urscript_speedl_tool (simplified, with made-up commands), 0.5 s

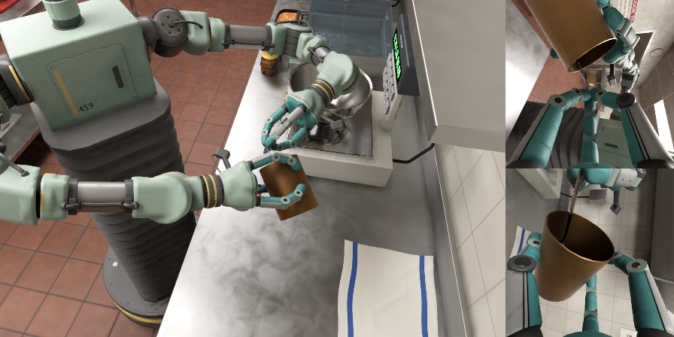R 75 539 438, 92 22 34, 35 -84 -41, 73, tips 0 -81 147, 21 16 148, -21 15 147. L 36 543 544, -70 26 -67, 12 -88 -46, 0, tips 0 9 146, 4 -4 145, -6 -3 146. Camera 912, 0 76 65, 100 0 0

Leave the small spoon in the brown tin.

right: speedl(in_tool([0.000, 0.000, 0.000, 0.00, 0.00, 0.00]), a=5)
right: rq_move(150)
right: set_thumb([0.000, 0.000, 0.000])
right: set_index([0.000, 0.000, 0.000])
right: set_middle([0.000, 0.000, 0.000])
left: speedl(in_tool([0.015, -0.006, 0.007, -0.01, -0.01, 0.02]), a=5)
left: rq_move(226)
left: set_thumb([0.000, 0.000, 0.000])
left: set_index([0.000, 0.000, 0.000])
left: set_middle([0.000, 0.000, 0.000])
